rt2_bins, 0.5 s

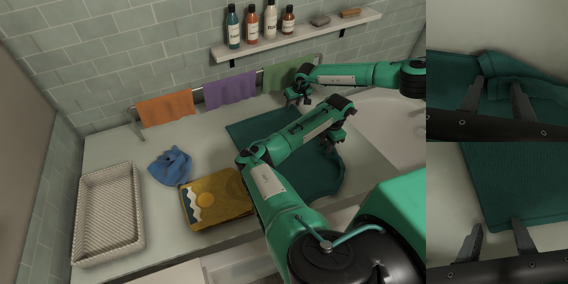R 827 -149 22, 27 0 -96, -1 100 0, 43. L 545 -138 23, -1 0 -100, -100 0 1, 39. Base. Camera 32 381 820, 66 -10 -74, -28 -95 -13

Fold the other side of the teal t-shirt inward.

0 128 128 128 128 128 128 155 127 129 126 128 128 128 186 128 128 128
